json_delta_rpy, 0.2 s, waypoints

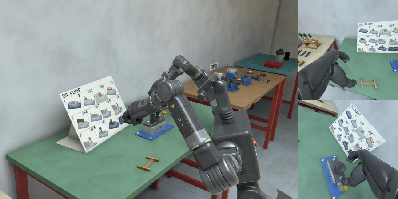R 479 -142 186, -3 8 -100, 95 31 0, 61, tips 15 9 124, 23 85 126, 6 84 125, -10 41 62, -22 40 56. L 457 332 260, 8 -50 -86, -99 -17 1, 70, tips 15 -4 125, 24 -89 126, 6 -89 126, -10 -40 66, -22 -39 60. Base. Camera 190 1350 714, 21 -92 -33, -97 -24 5

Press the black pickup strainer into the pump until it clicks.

{"right": {"position": {"x": -18.9, "y": -53.0, "z": 42.5}, "rotation": {"roll": 15.2, "pitch": 5.1, "yaw": 0.7}, "thumb": {"thumb_x": 0.2, "thumb_y": 0.2, "thumb_z": 0.0}, "index": {"index_x": 0.0, "index_y": -0.4, "index_z": 0.0}, "middle": {"middle_x": 0.3, "middle_y": 0.1, "middle_z": -0.2}, "ring": {"ring_x": 0.0, "ring_y": 0.3, "ring_z": 2.6}, "little": {"little_x": 0.0, "little_y": 0.0, "little_z": 2.0}}, "left": {"position": {"x": 0.3, "y": -0.8, "z": 0.0}, "grip": 0.72, "thumb": {"thumb_x": 0.1, "thumb_y": 0.8, "thumb_z": -0.1}, "index": {"index_x": 0.0, "index_y": 0.2, "index_z": 0.0}, "middle": {"middle_x": 0.0, "middle_y": 0.2, "middle_z": 0.0}, "ring": {"ring_x": 0.0, "ring_y": -0.2, "ring_z": -0.3}, "little": {"little_x": 0.5, "little_y": -0.5, "little_z": -0.3}}, "base": {"forward": 0.2, "left": -0.9, "turn_left": 0.1}}
